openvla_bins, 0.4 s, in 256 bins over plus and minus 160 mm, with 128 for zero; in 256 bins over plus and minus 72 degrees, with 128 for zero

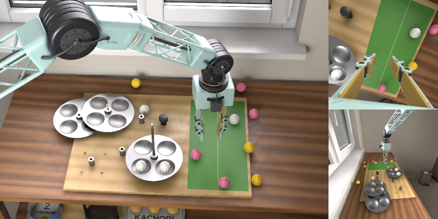R 156 75 1818, 3 66 75, 99 -12 6, 49. Base. Camera 1509, -2 -67 -75

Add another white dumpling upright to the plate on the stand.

81 91 139 129 147 150 78 128 128 128
